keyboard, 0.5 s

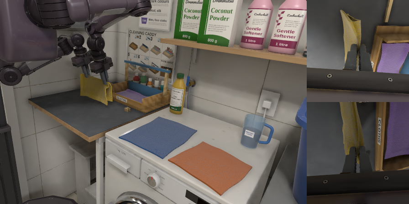R -229 318 1114, 18 96 22, 61 -29 74, 6. L -356 317 1219, 17 96 22, 61 -28 74, 4. Base. Camera 1321, 3 35 94, 100 -8 0

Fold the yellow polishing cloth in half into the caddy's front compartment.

R> d58 r6 s19 i1 l1 z2 L> d58 r5 s18 i2 l1 x4
